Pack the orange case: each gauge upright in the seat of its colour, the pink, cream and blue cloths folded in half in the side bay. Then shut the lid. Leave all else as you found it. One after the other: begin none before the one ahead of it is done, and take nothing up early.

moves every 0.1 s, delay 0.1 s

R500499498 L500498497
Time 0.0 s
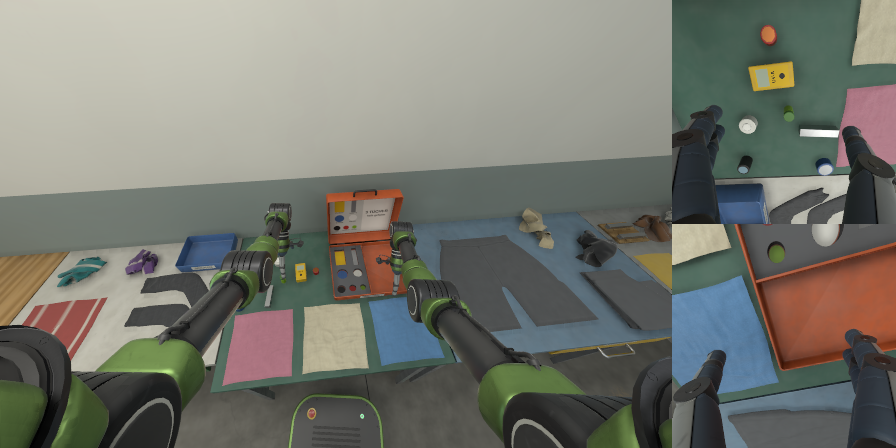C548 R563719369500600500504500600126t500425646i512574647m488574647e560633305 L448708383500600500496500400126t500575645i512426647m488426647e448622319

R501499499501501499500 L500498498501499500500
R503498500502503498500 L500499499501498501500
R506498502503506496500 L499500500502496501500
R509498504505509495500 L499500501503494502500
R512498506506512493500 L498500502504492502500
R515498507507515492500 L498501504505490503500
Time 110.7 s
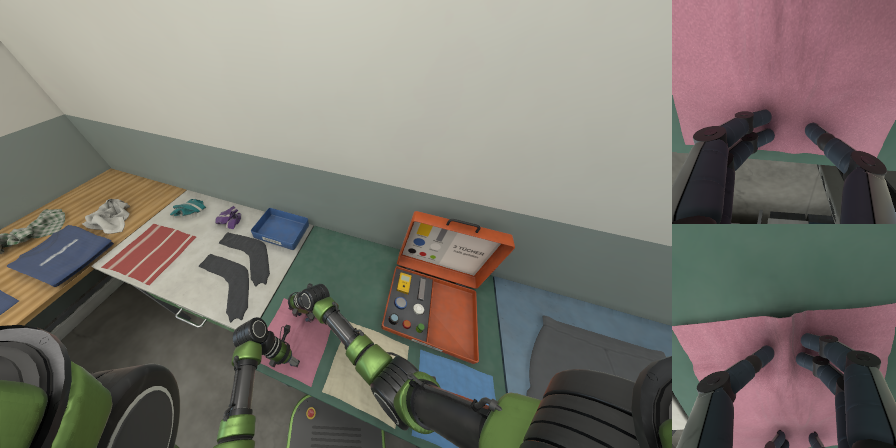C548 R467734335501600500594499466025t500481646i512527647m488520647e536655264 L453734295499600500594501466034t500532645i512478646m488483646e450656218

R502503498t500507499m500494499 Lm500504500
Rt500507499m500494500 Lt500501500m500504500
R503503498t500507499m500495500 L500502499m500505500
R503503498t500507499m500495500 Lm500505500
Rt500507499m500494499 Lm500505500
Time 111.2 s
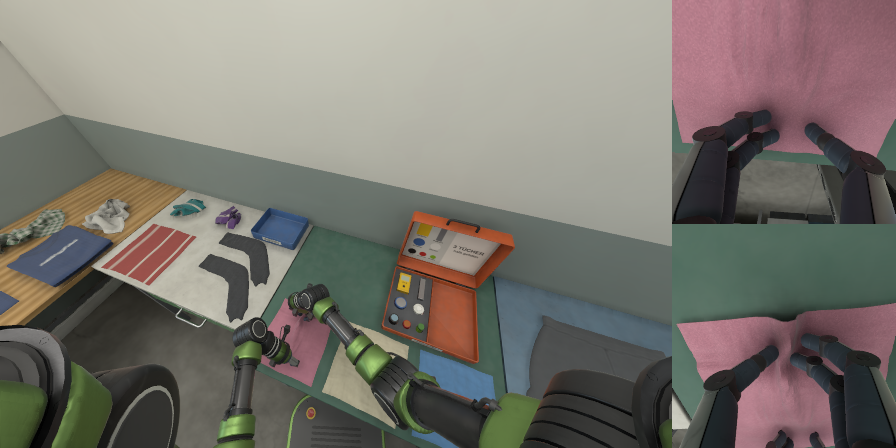C548 R467734335501600500594499466015t500487646i512527647m488513647e536655264 L453734294499600500594501466031t500532645i512478646m488490647e450656218

Rt500506500m500494500 Lm500505500
Rt500506500 Lm500505500
Rt500506500m500499500 L501502499m500506499
Rt500507499m500500499 Lt500496499i500502499m500504498
Rt500505497i500497499m500495498 Lt500486497i500509498m500510495
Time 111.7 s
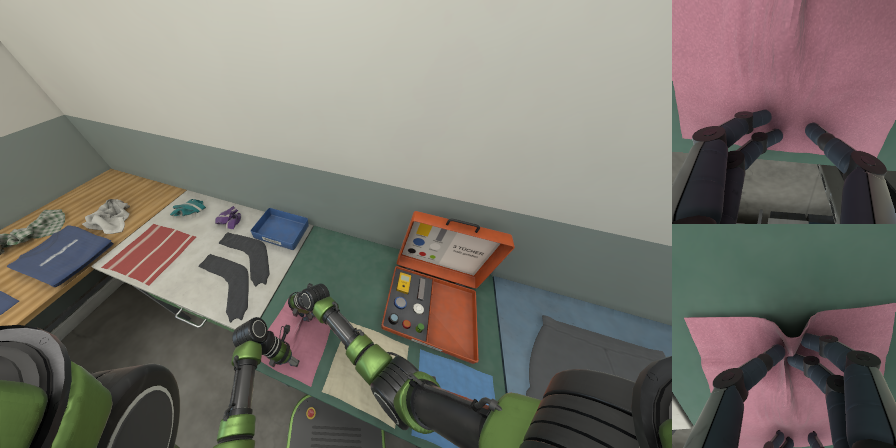C548 R467734335501600500594499466009t500493646i512527646m488511647e536655265 L452734295498600500594502466030t500532645i512478646m488492647e449656218

R502502498t500513493i500490498m500487495 Lt500478493i500515495m500516492
R502502498t500520488i500483495m500480492 Lt500477492i500516494m500515492
R500502499500500500500t500519488i500484495m500480491 L500501500t500483494i500514496m500512495
Li500509498m500509497
L500501499t500492498i500506499m500510497
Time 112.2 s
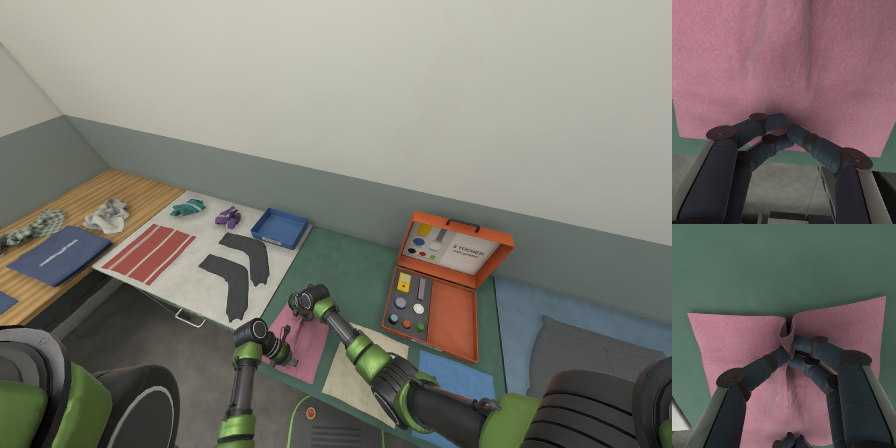C548 R472734335502600500594498467000t500500643i512515644m488510646e541655265 L458734295498600500594502467000t500511639i512497640m488506642e455656218

R500499499 L500500499t500509506i500491506m500494505
Lt500506506i500493507
Lt500504504i500495505
Lt500501502i500501502
L501501499t500499501i500502501
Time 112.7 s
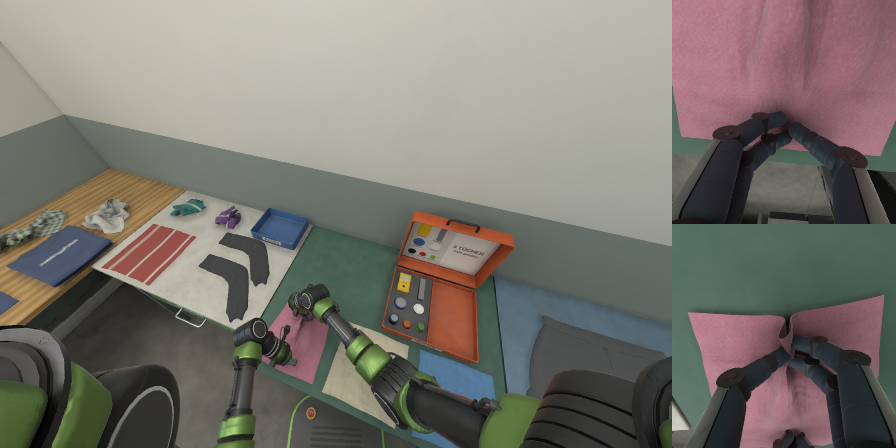C548 R467734334502600500594498466000t500500643i512515644m488510646e536655264 L453734294498600500594502466000t500514644i512495646m488502646e449656218

Lt500498501i500503501
R501498500 L501500499t500498501i500504501
R501495500 L501498499t500497501i500499500
R501491500 L501496499t500496501i500499500
R501489499 L501494499t500495500
R501488499 L501492499t500494500
